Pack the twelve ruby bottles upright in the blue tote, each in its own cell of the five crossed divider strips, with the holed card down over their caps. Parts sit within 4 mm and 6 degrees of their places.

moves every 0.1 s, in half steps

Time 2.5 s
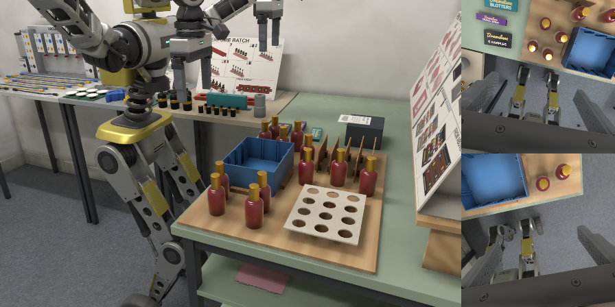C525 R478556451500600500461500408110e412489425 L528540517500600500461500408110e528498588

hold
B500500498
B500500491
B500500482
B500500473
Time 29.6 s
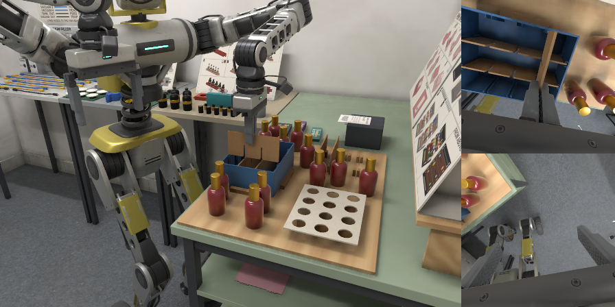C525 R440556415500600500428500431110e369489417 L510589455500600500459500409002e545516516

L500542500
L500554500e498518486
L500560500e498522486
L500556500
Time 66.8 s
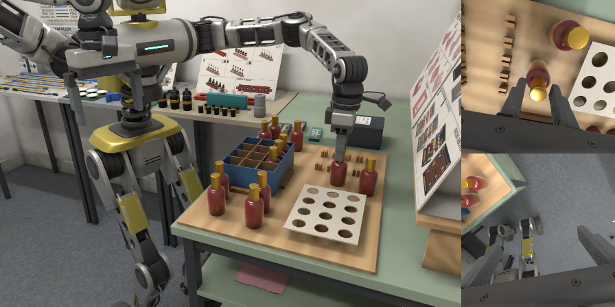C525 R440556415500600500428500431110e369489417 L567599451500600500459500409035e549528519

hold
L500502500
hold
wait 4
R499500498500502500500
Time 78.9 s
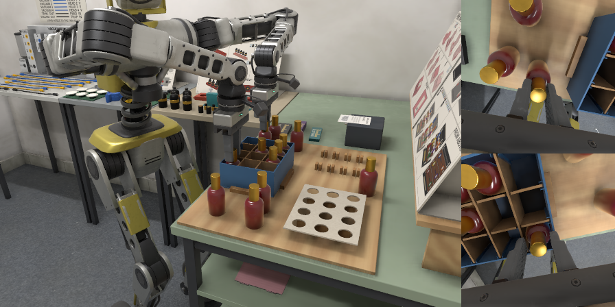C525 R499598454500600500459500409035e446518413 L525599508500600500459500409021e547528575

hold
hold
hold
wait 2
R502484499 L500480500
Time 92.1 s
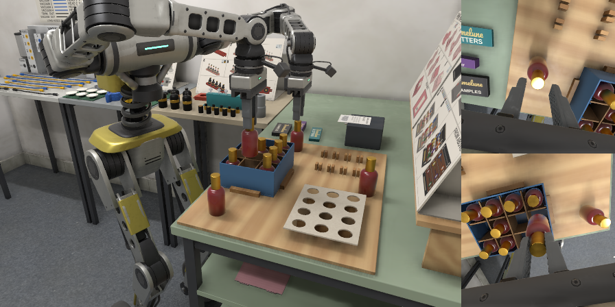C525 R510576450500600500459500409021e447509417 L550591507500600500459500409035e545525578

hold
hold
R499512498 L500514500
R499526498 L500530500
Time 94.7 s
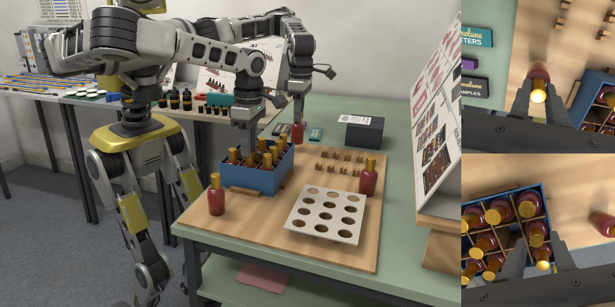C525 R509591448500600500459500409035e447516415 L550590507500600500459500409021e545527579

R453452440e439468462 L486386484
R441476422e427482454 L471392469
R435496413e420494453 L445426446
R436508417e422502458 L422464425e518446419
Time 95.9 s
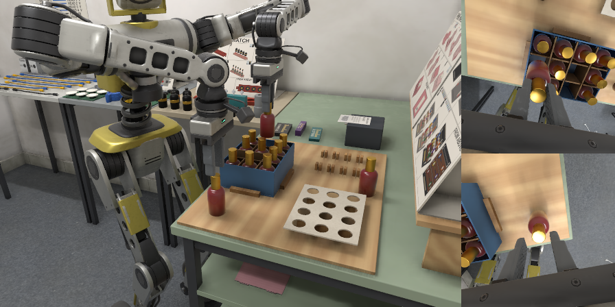C525 R489591423500600500459500409035e423515400 L524576481500600500459500409021e550512548

hold
hold
R500514500 L501512502
R500528500 L501526502
R500538500 L500536500
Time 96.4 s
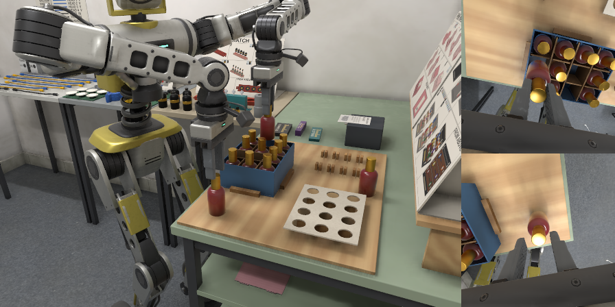C525 R489594422500600500459500409035e424517400 L524579481500600500459500409021e551513548

R500538500 L500540500
R500524500 L500546500
R500510500500500500465 L500552500e505516491
R500504500 L500552500e504516489
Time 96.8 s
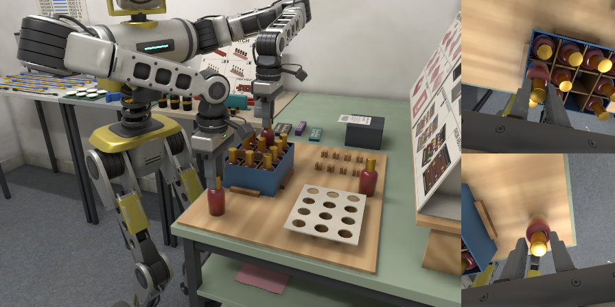C525 R489599422500600500459500409021e425520400 L524589481500600500459500409021e552517546

L500550500e504518489
L500538500e503516492
L500524500e502510495
L500514500
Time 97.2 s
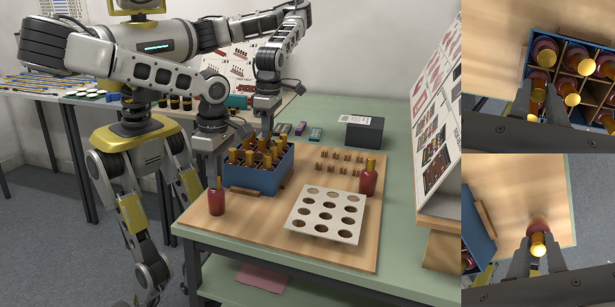C525 R489599422500600500459500409021e425520400 L524597481500600500459500409021e552520544

L500506500500500500514
hold
L500498500
hold
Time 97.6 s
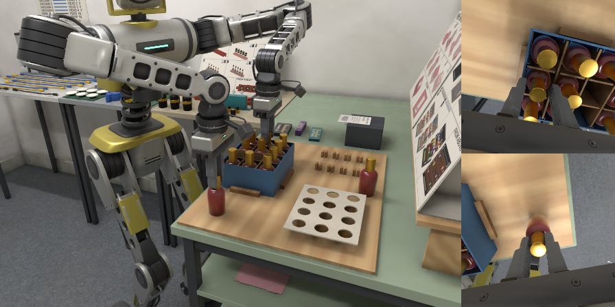C525 R489599422500600500459500409021e425520400 L524598481500600500459500409035e552521544

hold
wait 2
R500482500 L502480499
R500456500 L508460494
R500420500 L536454473498500496500
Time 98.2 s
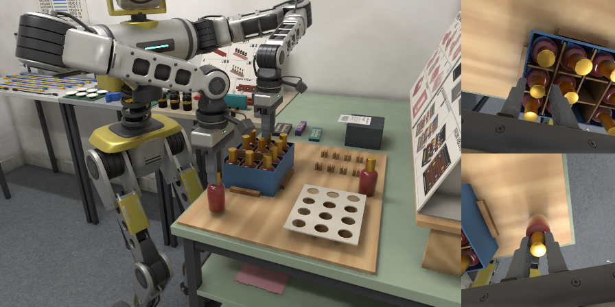C525 R489595422500600500459500409021e424518400 L525594481500600500459500409035e552519545

R499398503e483446510 L566462451497500493500
R505386511 L585476435496500491500
R510388526 L595490429495500489500e496494458
R521416561 L599500427494500487500e495498450
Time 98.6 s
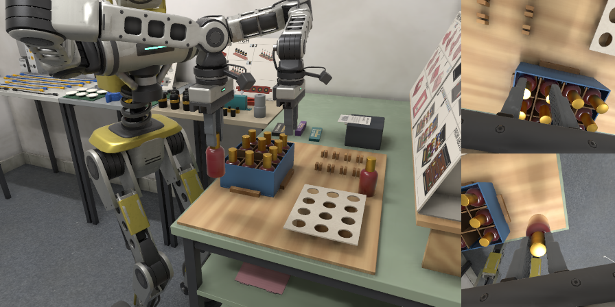C525 R490575424500600500459500409021e422507403 L539588470505600498459500409035e551517539

R532452591 L601502426494500487500e494506443
R539480610 L601502426494500487500e493514442
R541494615 L601502426494500487500e489512437
R539508616 L600502424494500487500
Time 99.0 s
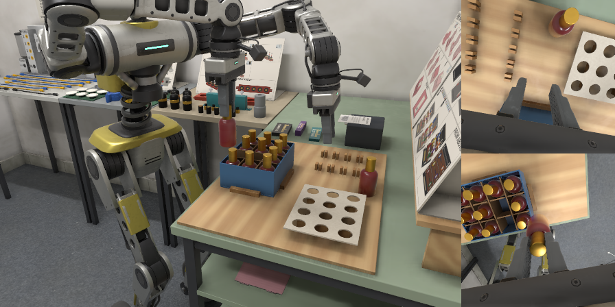C525 R498566447500600500459500409021e435501412 L563588452514599494459500409035e550519527

R539518610 L597502428494500487500
R527540580 L584508438495500489500
R517554547 L566512451496500491500
R506542519 L537512470
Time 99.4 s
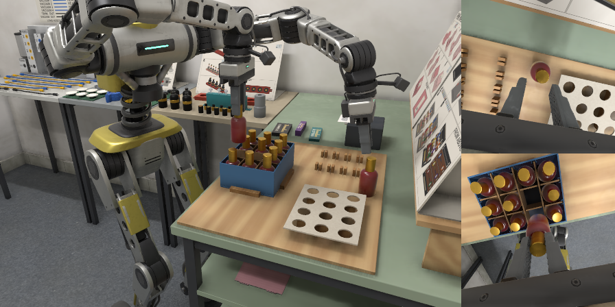C525 R504573465500600500459500409021e448503421 L580589439521597491459500409035e545525512

R502522504 L512510488
R500506500 L502506499
L500504500499500498500
hold
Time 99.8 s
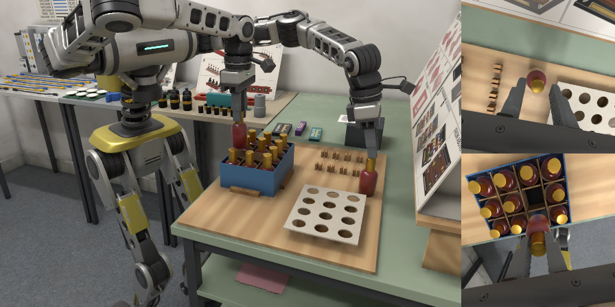C525 R504576465500600500459500409021e449505421 L582590438522597490459500409035e544526510

hold
R499512498 L500514500
R501528497e505506502 L500530500
R502538499 L500540500
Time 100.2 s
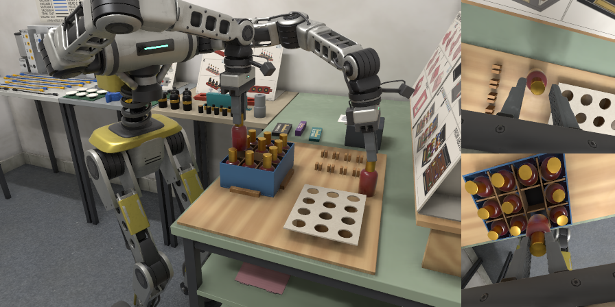C525 R504579465500600500459500409021e449506421 L582594438522597490459500409035e545528510

R500540500 L500536500
R500546500 L500524500
R500552500 L500510500500500500465
R500554500 L500504500
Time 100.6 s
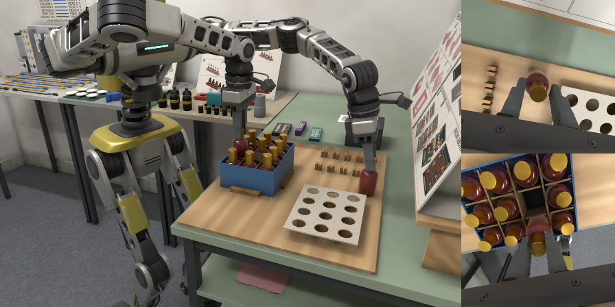C525 R504589465500600500459500409021e452510421 L582599438522597490459500409030e544531509

R500550500
R500538500 L500502500
R500524500
R500512500
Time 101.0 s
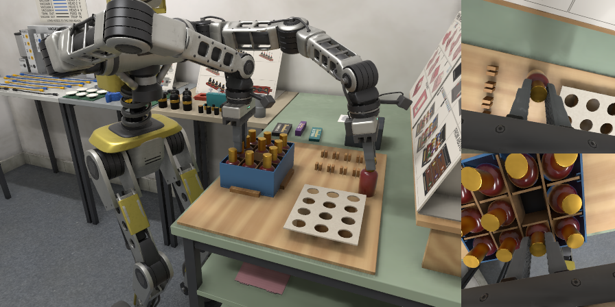C525 R504598465500600500459500409021e454515421 L582599438522597490459500409021e544531509

R500506500500500500514
hold
R500500500
R500498500
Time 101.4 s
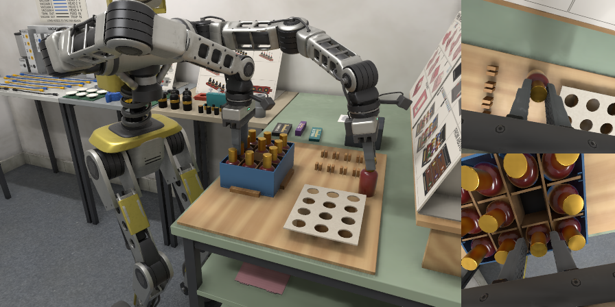C525 R504598465500600500459500409035e454515421 L582599438522597490459500409021e544531509

hold
hold
hold
R500480500 L500482500
R502456495500500500497 L500456500
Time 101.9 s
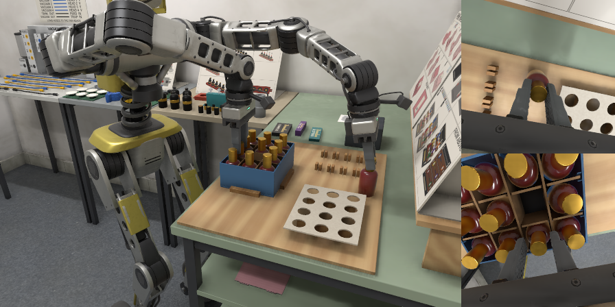C525 R504597465500600500459500409035e453515421 L582598438522597491459500409021e544530509

R510434478497500497500 L502420499
R520424456495500494495e474458492 L498398501
R534444425491498489500e472468486 L490386502
R545472401487498486495e474488481 L475388507
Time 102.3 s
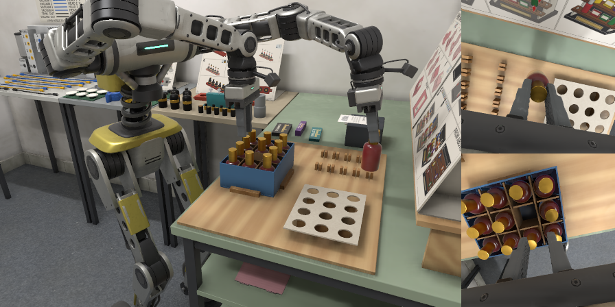C525 R508583456505600496460498409027e448507419 L581578438522597490459500409021e544521511

R548492388484498485500 L442416517
R551496385484498483494 L412450529
R551498385484498483500 L391478536
R551500385484498483495 L386492538e505468546
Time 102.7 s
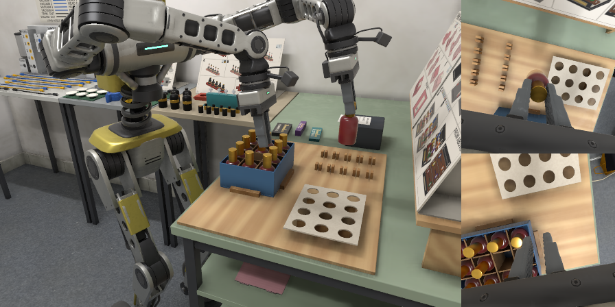C525 R519582431516598485460493408016e445509415 L565565444523597490459500409021e546511521

R551500385483498481500 L383500537e500470535
R551498385485498481497 L383502537e496474526
R550498387485500482500 L381502538e494478516
R550500387484500483494 L383502537e492478506
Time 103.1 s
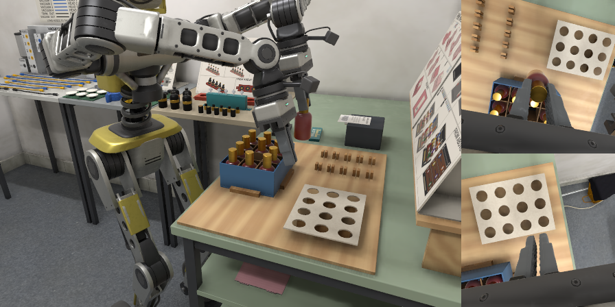C525 R530581407529593475460488409006e444514413 L540565452523597490459500409021e545505527

R552512391484498483500 L383508537e491482495
R547534400485498482500 L389518537e489484485
R531570431490498487500 L419540525e493496479
R516596467 L452556515
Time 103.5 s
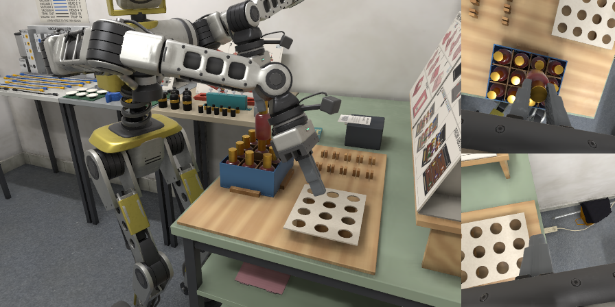C525 R539588386538586467459483410000e448525413 L518569459523597490459500409021e543502525

R509600491497500497500 L478546505
R504584500 L492522501
R501550502
R501522502
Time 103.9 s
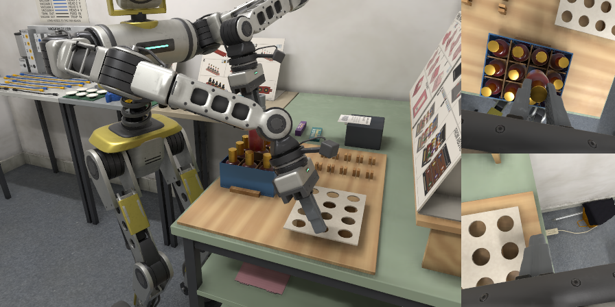C525 R540606385539585466459482410000e451535415 L515576460522597490459500409021e543504522

R500506500
hold
hold
hold
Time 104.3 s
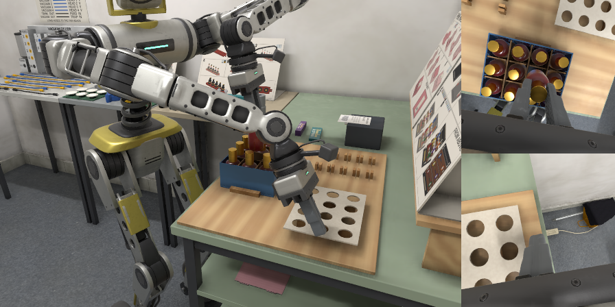C525 R540607385539585465459482410000e451536415 L515576460522597490459500409021e543504522

L500512500
L498526501
L498536501
L498540501499500498500
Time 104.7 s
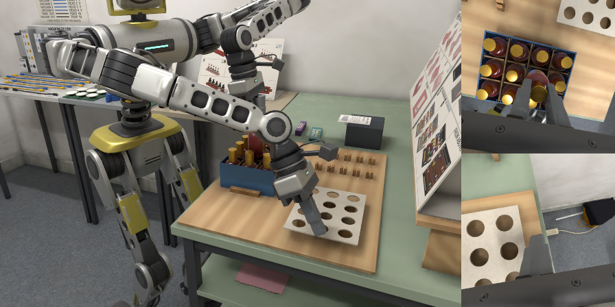C525 R540606385539585465459483410000e451536415 L515582460522597490459500409021e544506521

L498546501
L500552500
L500554500
L500550500
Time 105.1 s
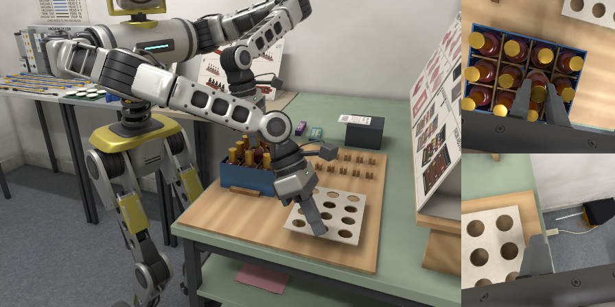C525 R540606385539585465459483410000e451536415 L515592460523597490459500409021e545512518

L500538500e500514489
L500524500
L500512500
L500506500500500500514
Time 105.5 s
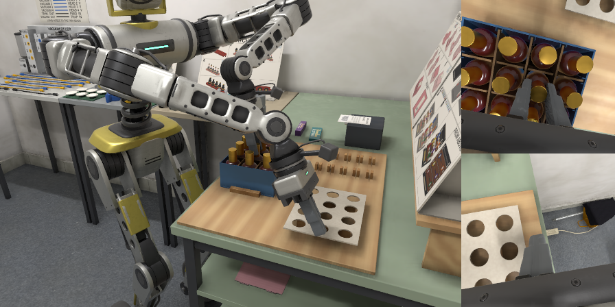C525 R540606385539585465459483410000e451536415 L515598460523597490459500409021e545514516

L500500500
hold
hold
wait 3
L500480500
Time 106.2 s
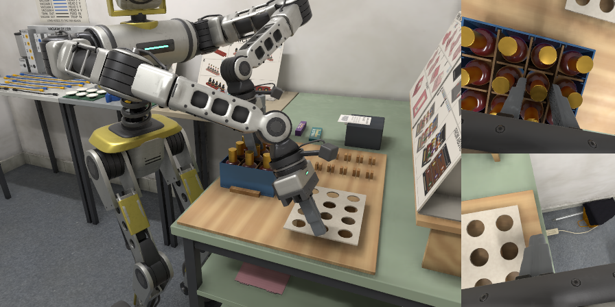C525 R540606385539585465459483410000e451536415 L515598460523597490459500409035e545514516

L502458499500500500497
L513434494503500501500
L531422486505500502493
L560436473508500503500
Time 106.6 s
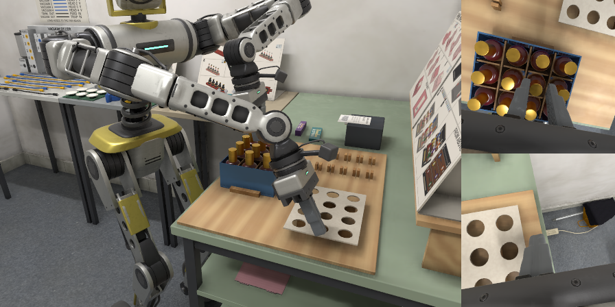C525 R540606385539585465459483410000e451536415 L518585458522597492459501409025e544509520

L586464461511500504492
L600488455513498505500
L604498453515498504492e495518469
L604500453515500504500e488516459
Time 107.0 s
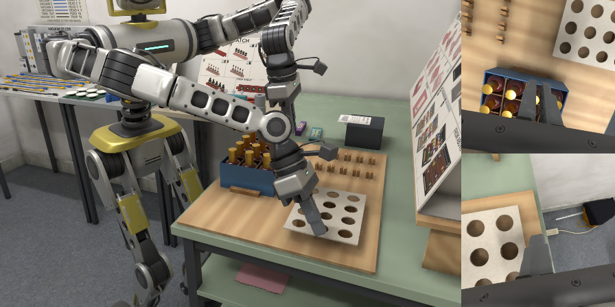C525 R540606385539585465459482410000e451536415 L538580449518598501460509409007e544511518

L602504454512500503493
L597520458512500503500
L589538460512500501500
L560570473507500501500
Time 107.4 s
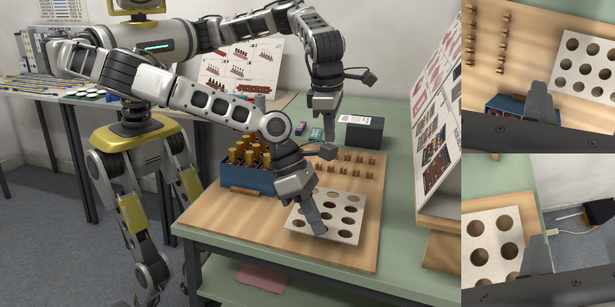C525 R540606385539585465459482410000e451536415 L559584440515598511459516410000e540519505

L527596488504500498500
L509598496501500497500
L501584497
L500554500
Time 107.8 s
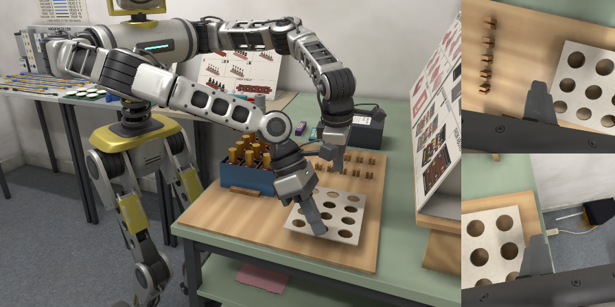C525 R540606385539585465459483410000e451536415 L562603439515598513460517410000e538531500

L500526500
hold
hold
hold
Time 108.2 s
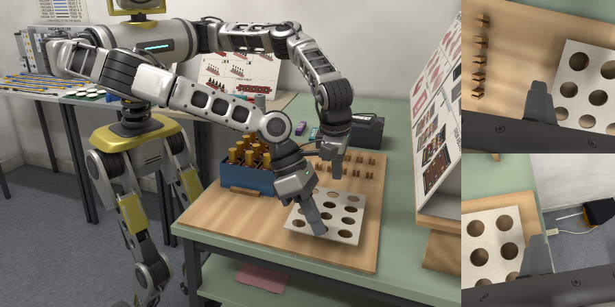C525 R540606385539585465459483410000e451536415 L562606439515598512459517410000e538533500

R501514502 L499512498
R501526502 L498526496
R502536504 L498536496
R502534504 L498536496
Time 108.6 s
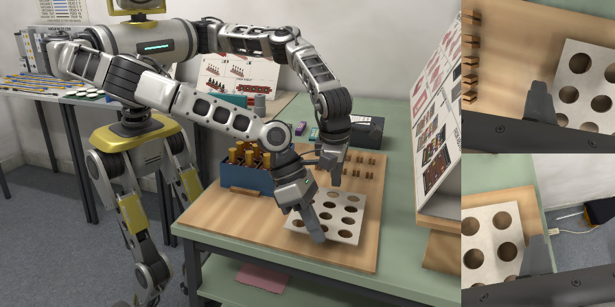C525 R540612385539585465459483410000e452539416 L562612438515598512460517410000e537536498

R502522510 L497522493
R505506511 L495508489
R505500511 L494500487
R504500509 L493500490
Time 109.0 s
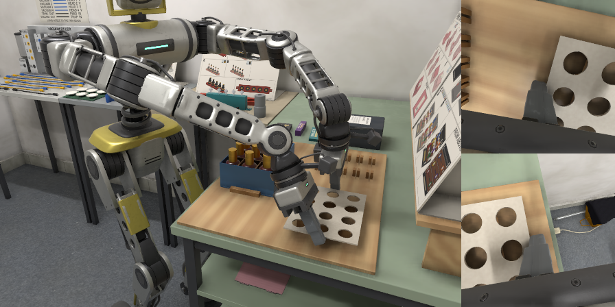C525 R541614387539585465459482411000e453541417 L561614436515598512460518410000e535538496

hold
R503500507
hold
hold
R503482507 L498482496
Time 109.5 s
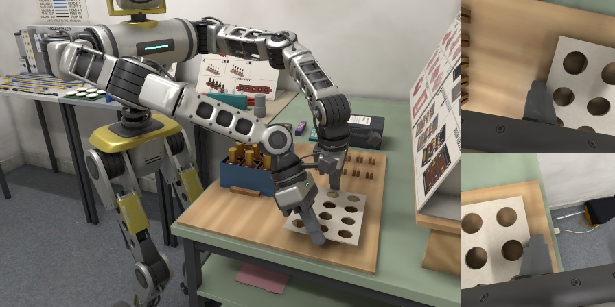C525 R541614387539585465459482411000e453540418 L561614436515598513460518410000e535538496

R503460507 L498460496
R503434507 L498434495
R501420508 L495418498
R494412520 L485410511
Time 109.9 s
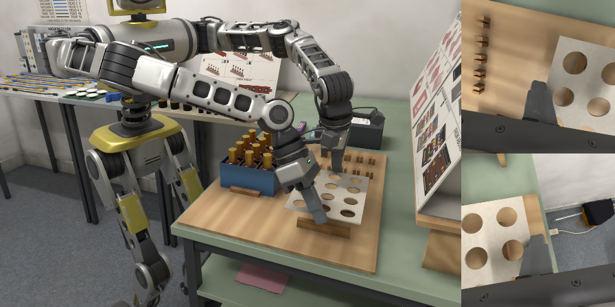C525 R540599388539585465459482411000e451532415 L561599436516598513460518410000e536531497

R483418540e476428485 L476414529
R469440562e469426485 L464438551e532438562
R457466579e468434488 L452464568e534446575
R452484588 L445484577e532462576
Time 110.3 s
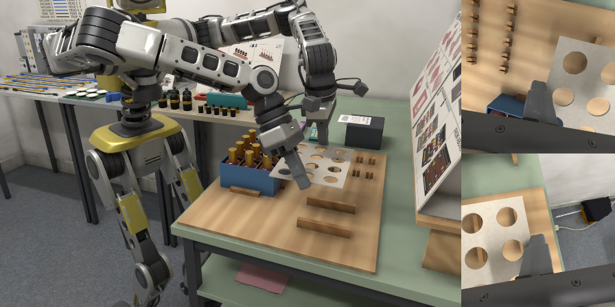C525 R533588400539585464459482411000e445518412 L553588449516598512460518410000e543519510

R451494590 L444492580e527472574
R449500591 L444496580e521476572
R449500591 L442498581
R449500591 L442500581
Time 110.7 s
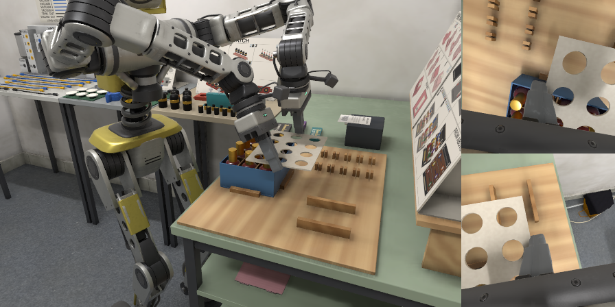C525 R522588418539585464459482411000e441509412 L542588466516598512460518410000e548514525

R449500591 L444498580
R449500591 L444498580
R451502590 L446500579
R458508578 L453508567e503496547
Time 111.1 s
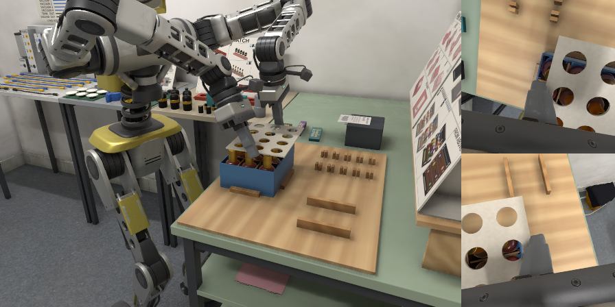C525 R511589435539585464459482411000e442505415 L531588484516598512460518410000e550513539

R468514560 L463514550
R483516536 L478514525
R495512518 L490510507
hold
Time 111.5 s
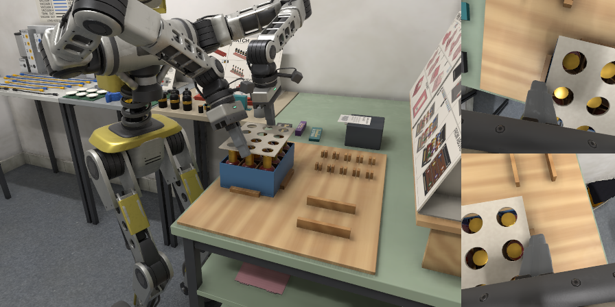C525 R507591441539585464459482411000e444505416 L528591489516598513460518410000e551513543

hold
L498500496
hold
R503500507 L498500496
R503506507 L498506496
R503514507 L499516498496500502500
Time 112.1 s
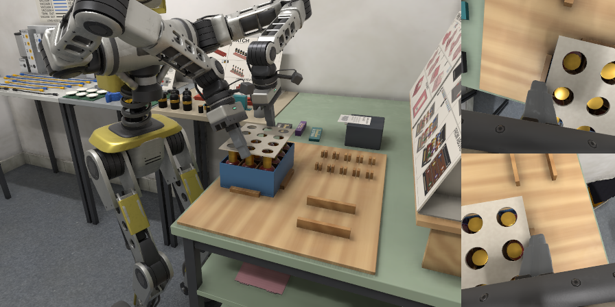C525 R507592441539585465459482411000e444506416 L528592489515598513460518410000e551514542

R503524507 L498524496
R501530506500498500500 L497528497
R501530506 L496530495
R501528506 L498528496
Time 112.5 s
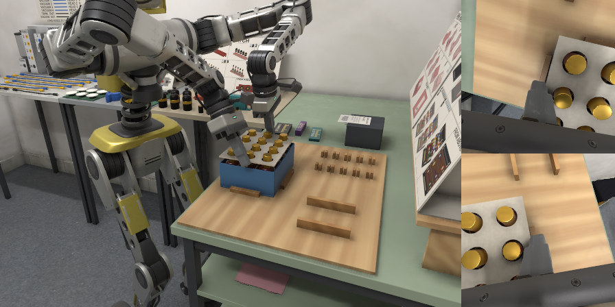C525 R507598441539585464459481411000e446510417 L528599489515598512460518410000e551517541

R502522505 L498520496
R502514505 L498514496
R503508507 L498508496
R501506508
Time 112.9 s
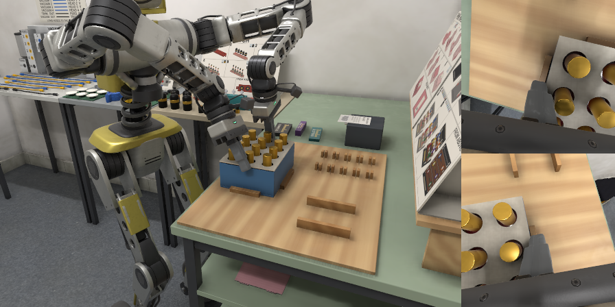C525 R507601441539585464459481411000e448512417 L528601490515598512460517410000e552518541

L498502495
hold
hold
R499502503 L500500500
R497502497 L502500505
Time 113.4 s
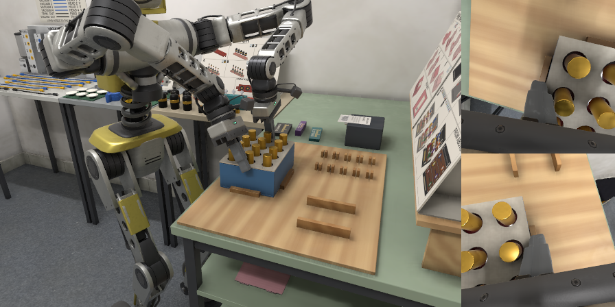C525 R507601441539585464459481411000e448512416 L528601490515598512460517410000e552518541

R496502491 L505500511
R492498482502500499510e489492494 L506498519500500500510
R488486474503500501507e474478486 L510488526500500500507
R483468468503500503534 L514470531498500501524
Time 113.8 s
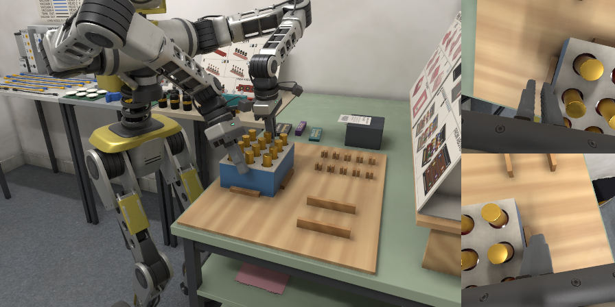C525 R506600437539585466460482410000e444510414 L529600493515598511460517410004e552518546

R477444460513502509500 L518444540494500505500
R475424454522504514540 L521422546489500509540e479490619
R475414454527502516540 L520412548487500510533
R475416459527502516540 L517414547488500512521
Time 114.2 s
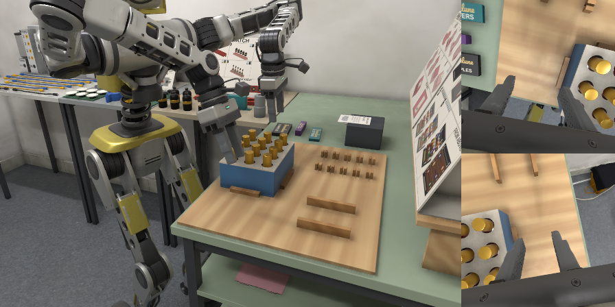C525 R500586428531592477459491409040e428502408 L533585503509599504459507409066e548518569

R479432468524502513540 L515430537490500511500
R486452478518500510500 L512452526493500508500
R492478488 L506476513
R498494496502500504500 L502492504
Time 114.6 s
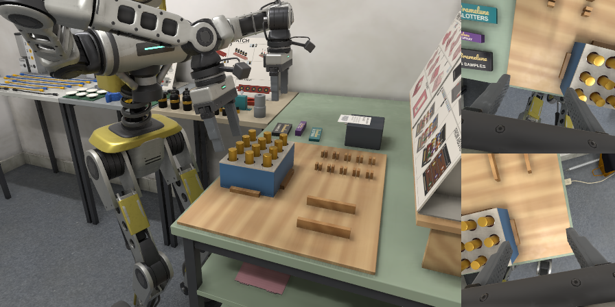C525 R497575423524596490459500409080e419501405 L536574508504600498459499409080e543522581

hold
R500500500500500500500
hold
hold
